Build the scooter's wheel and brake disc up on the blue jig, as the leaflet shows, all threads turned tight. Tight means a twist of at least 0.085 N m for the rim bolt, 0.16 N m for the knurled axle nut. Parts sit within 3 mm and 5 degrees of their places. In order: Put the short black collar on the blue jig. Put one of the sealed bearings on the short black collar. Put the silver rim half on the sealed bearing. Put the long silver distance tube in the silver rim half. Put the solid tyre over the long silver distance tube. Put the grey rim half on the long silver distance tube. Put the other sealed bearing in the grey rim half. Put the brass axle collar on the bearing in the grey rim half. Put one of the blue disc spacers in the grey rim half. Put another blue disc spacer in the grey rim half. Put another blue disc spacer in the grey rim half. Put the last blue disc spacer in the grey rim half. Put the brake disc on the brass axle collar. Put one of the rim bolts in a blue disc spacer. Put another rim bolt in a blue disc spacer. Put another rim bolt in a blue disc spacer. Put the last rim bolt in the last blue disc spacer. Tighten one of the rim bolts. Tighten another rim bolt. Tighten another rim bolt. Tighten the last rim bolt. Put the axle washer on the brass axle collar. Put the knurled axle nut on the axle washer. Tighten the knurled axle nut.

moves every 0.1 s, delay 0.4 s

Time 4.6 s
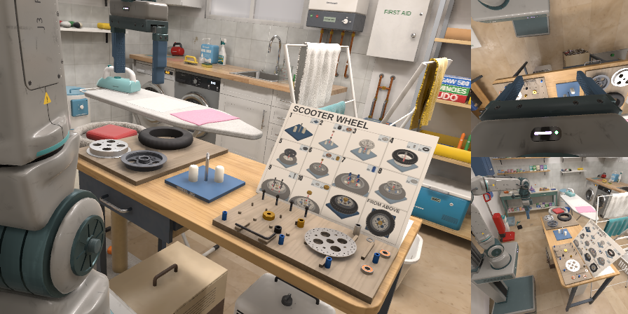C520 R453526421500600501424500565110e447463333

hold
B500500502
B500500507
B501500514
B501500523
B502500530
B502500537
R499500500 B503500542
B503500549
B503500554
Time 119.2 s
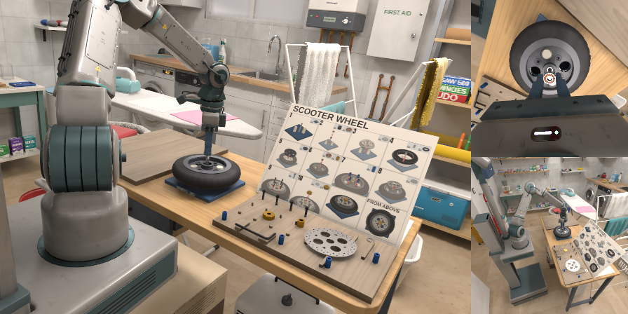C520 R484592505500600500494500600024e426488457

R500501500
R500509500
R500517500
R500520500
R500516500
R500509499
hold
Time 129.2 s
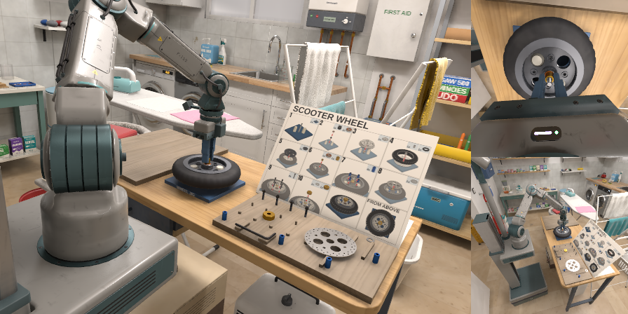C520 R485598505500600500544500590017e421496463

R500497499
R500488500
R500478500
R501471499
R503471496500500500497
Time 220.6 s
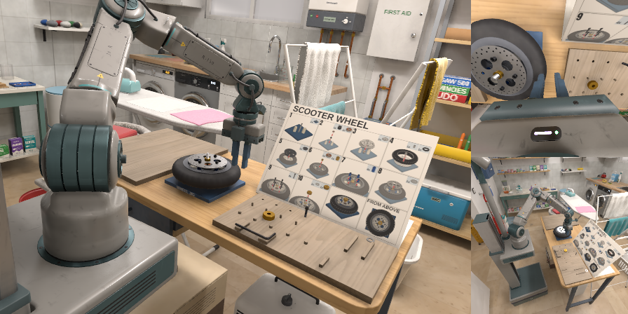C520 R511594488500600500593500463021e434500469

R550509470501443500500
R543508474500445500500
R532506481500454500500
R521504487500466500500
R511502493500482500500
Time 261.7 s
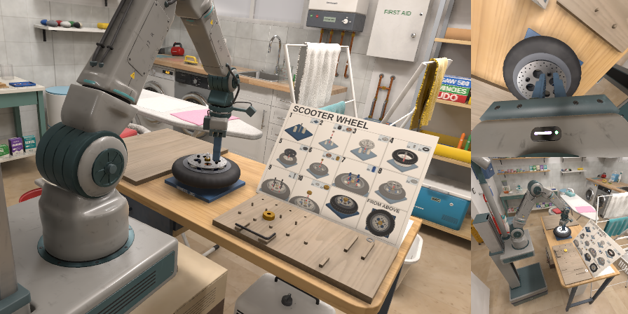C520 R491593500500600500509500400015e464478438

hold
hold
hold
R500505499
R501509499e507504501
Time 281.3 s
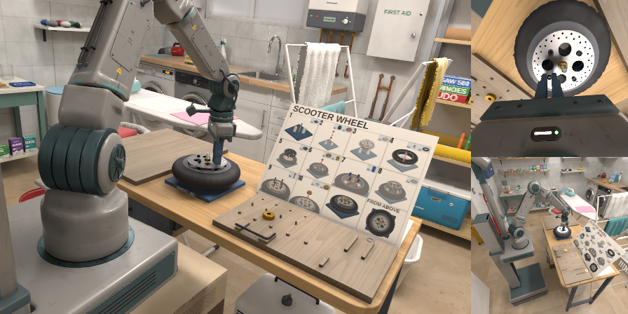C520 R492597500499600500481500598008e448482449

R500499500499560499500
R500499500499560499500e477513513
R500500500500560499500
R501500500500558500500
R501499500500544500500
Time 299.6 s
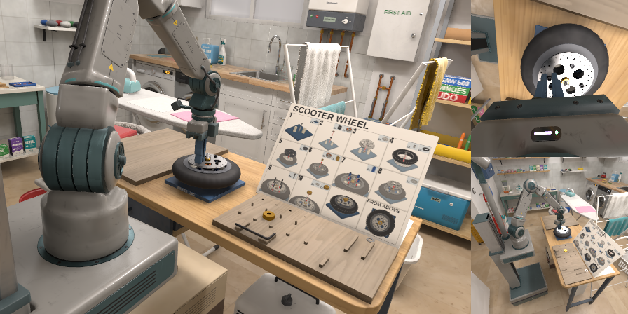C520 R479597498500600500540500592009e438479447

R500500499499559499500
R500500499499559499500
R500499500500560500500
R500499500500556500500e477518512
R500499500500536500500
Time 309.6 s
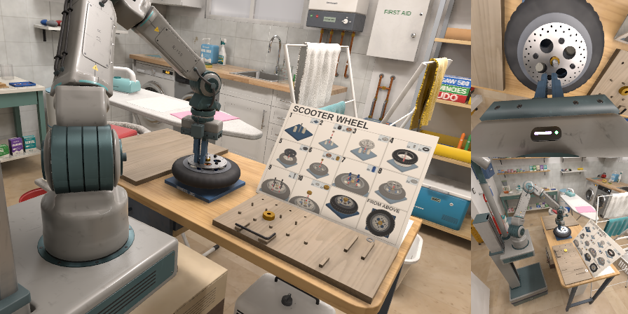C520 R479597498500600500594500466008e422487455

R500499500500505500500
R500499500500503500500
hold
hold
R500499500500500500510
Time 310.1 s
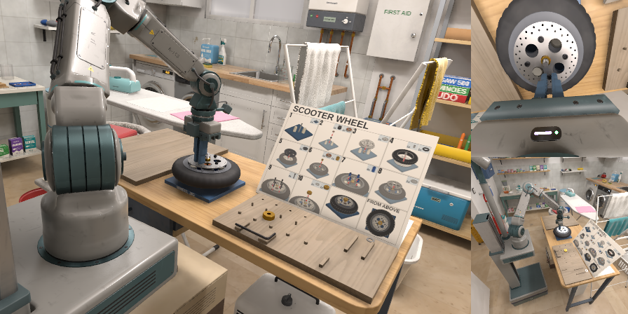C520 R479597498500600500572500431009e418490457

R500499500500500500506
hold
hold
R500499499500496500500
R500497499500477500500
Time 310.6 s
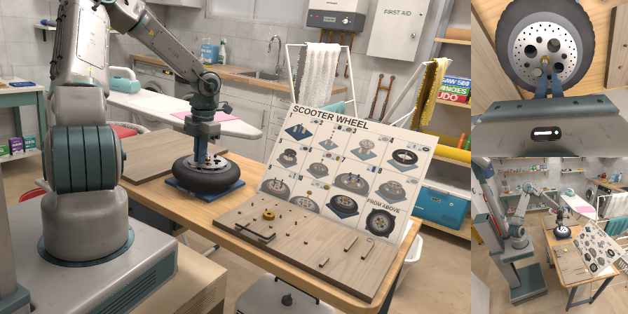C520 R479597498500600500571500429009e418491457

R500494500500455500500
R501492500501443500500
R500491500501441500500
R501494499500441500500
R502498499500441500500
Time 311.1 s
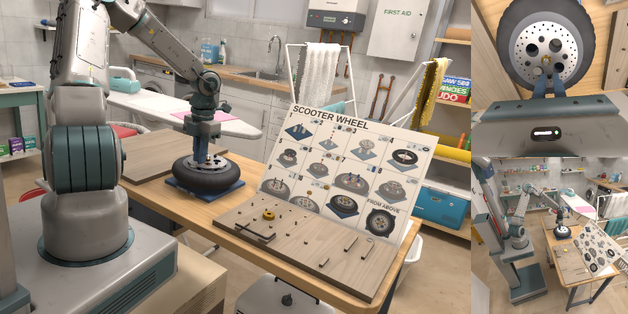C520 R479596498500600500579500438015e419489456

R504500497500441501500
R506500496500441501500
R508500495500441500500e519494493
R510500496500441500500
R512500497500441500500
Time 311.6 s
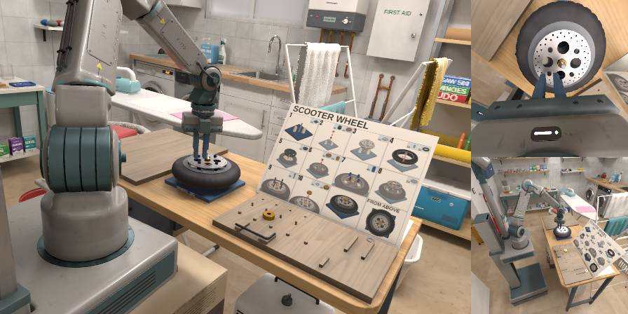C520 R479593497500600500593500537015e430481449

R515499499500442501500
R516500502500442500500
R515500505500441500500
R514500508500441500500
R514500510500441501500
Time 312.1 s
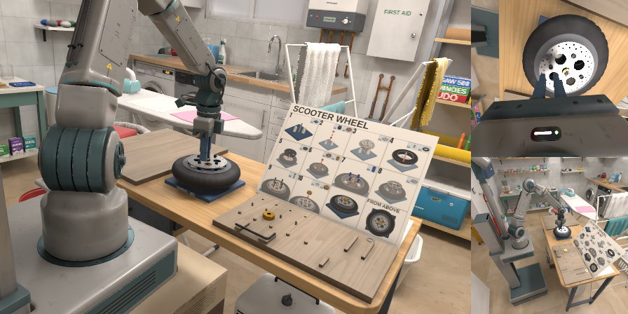C520 R484593495500600500514500599015e441478444

R512500513500441501500
R509500515500441500500
R505500517501441500500
R501500517501441500500e514506504
R498500516500441500500e512506503
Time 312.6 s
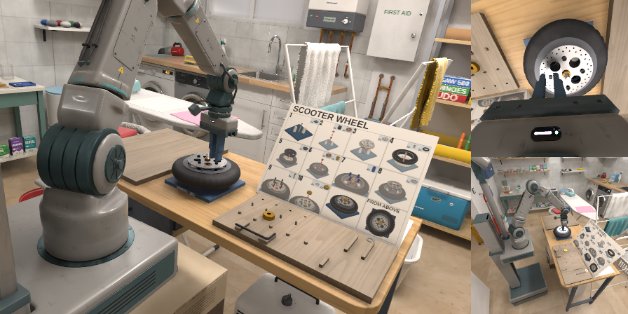C520 R492593498500600500421500561015e452478444

R496500514500441500500e512505502
R494500511500441501500
R494500510501441501500
R494500508501441500500
R494500506501441500500
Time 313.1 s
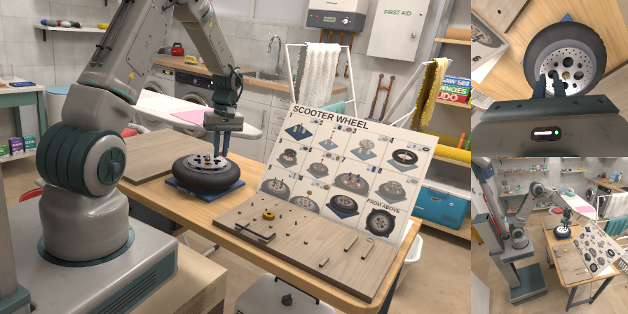C520 R494593507500600500408500461015e461481445

R495500503500441500500
R497500502500442500500
R499500501500442500500
R500501500500441501500
R500502500501441501500
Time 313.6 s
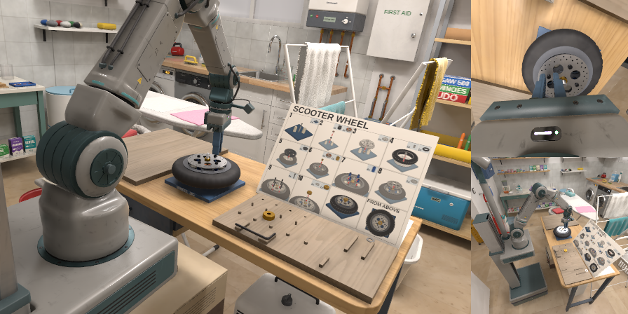C520 R491593512500600500489500401015e468483444

R500502500501445501500
R500501499500465500500e516505494
R500500500500486500500
hold
hold
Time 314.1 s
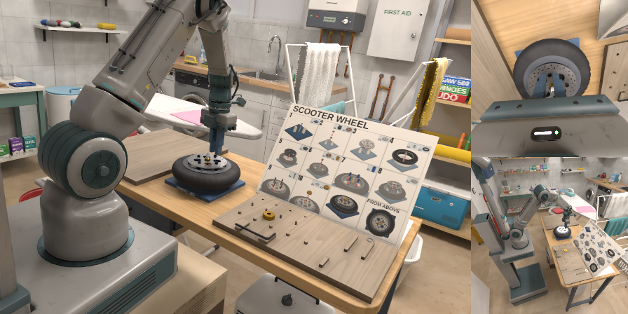C520 R490593512500600500581500441015e477485441

hold
hold
R501501500
hold
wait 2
R500505500
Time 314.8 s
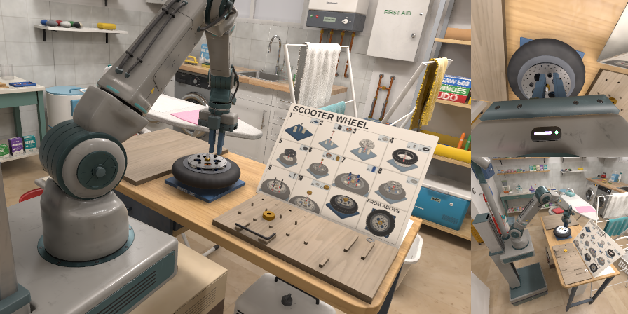C520 R490594512500600500595500469015e481486439

R500509500e506505502
R500508500
R500503500500500500486
hold
hold
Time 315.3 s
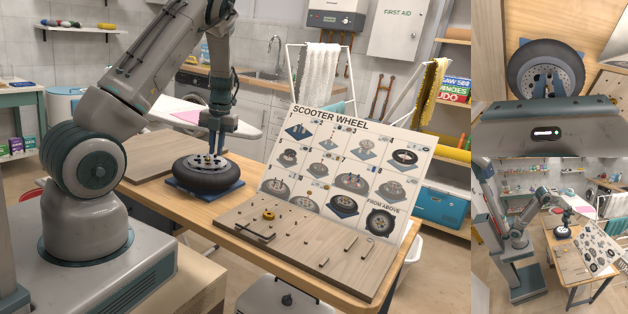C520 R490595512500600500595500469015e482487439

hold
R500500500500504500500
R500500500500523500500
R500500500500545500500
R500500500500556499500
R500500500499559499500
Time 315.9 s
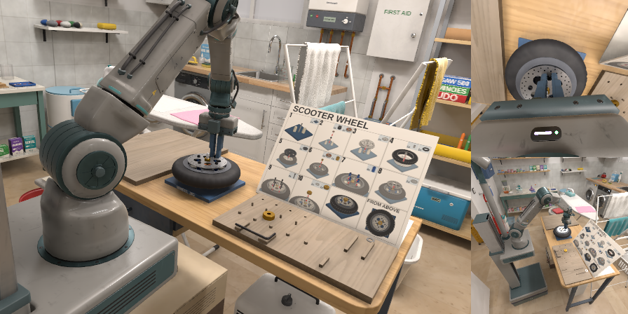C520 R490597512500600500595500469009e483488440

R500500500499559500500
R500500500500559500500
R500500500500559499500
R500500500500559499500
R500500500500559500500
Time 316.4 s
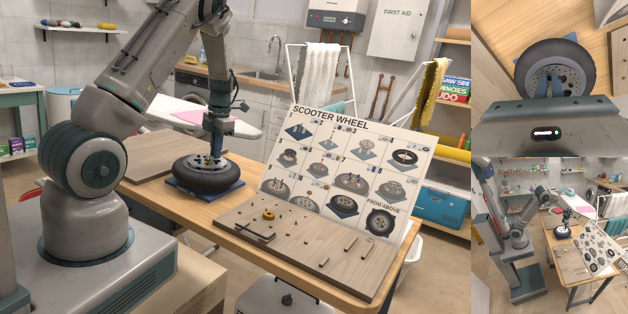C520 R490597512500600500549500413009e477486442

R500500500500559500500
R500500500499559500500
R500500500499559500500
R500500501500559500500
R500500500500559500500
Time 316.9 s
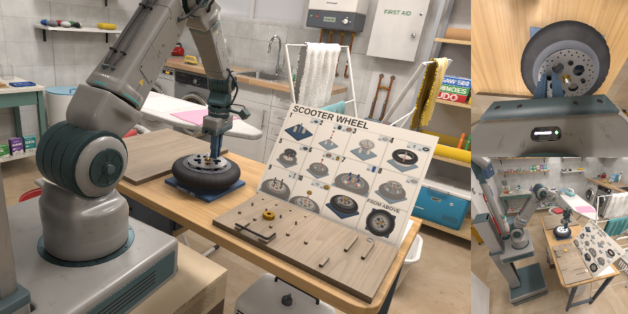C520 R490597512500600500448500414009e468484446

R500500500500559500500
R500500501500559500500e480502509
R500500501499559500500
R500500501499559499500
R500499500500559499500
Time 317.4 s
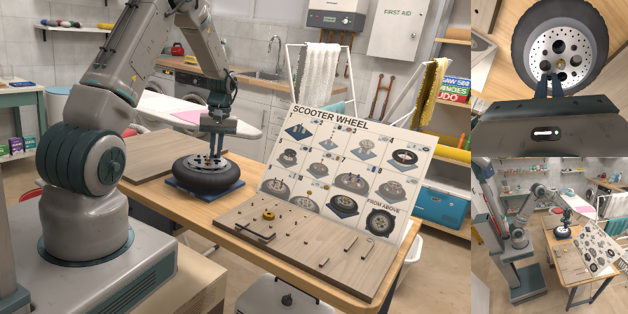C520 R490597512500600500400500503009e460484450

R501499500500559499500
R501499500500559500500
R501499500500559500500
R500499500500559499500
R500499500500559499500
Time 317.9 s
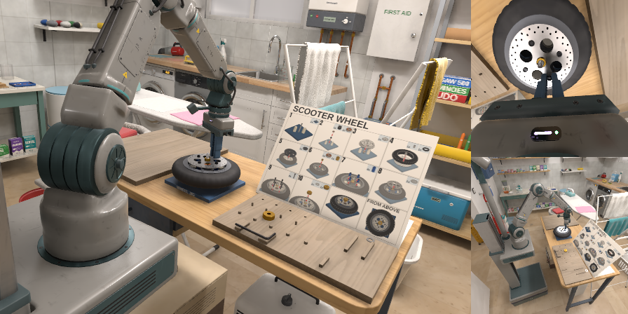C520 R490597512500600500454500589009e450486454

R500499500500559499500
R500499500500559500500
R500499500500559500500
R500499500500559500500e479513511
R500499500499559499500
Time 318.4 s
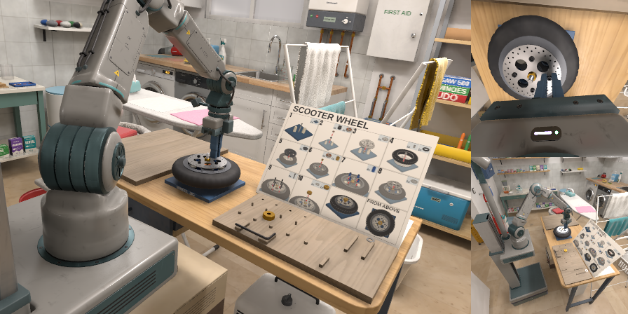C520 R490597512500600500554500584009e442488458

R500499500499559499500
R501499500500559499500
R501499500500555500500
R500499500500536500500
R500499500
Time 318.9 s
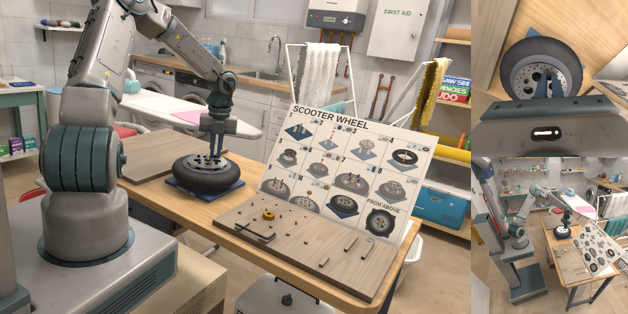C520 R490597512499600500600501494009e432494463

hold
hold
hold
hold
hold
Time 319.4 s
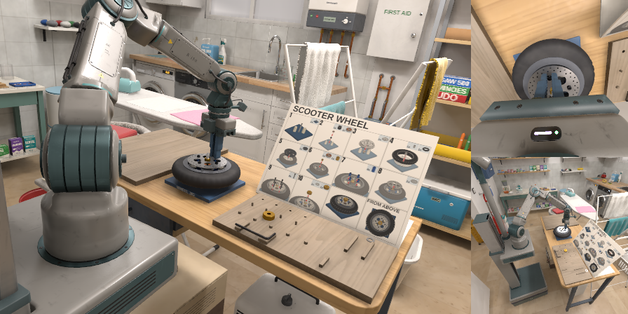C520 R490597512500600500569500428009e426499467

R500498500
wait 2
R500498500500501500510
R500498500500501500506
R500499499
hold
R500501500500487500500
R500500500500464500500
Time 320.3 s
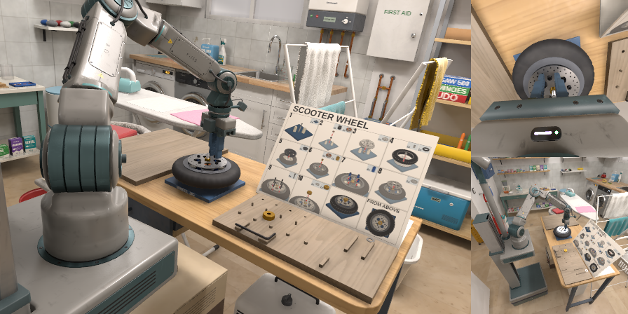C520 R490596512500600500569500428018e426499467

R500500500500447500500
R501500499500441500500
R500500500500441500500
R500499500500441500500
R500499500500441500500
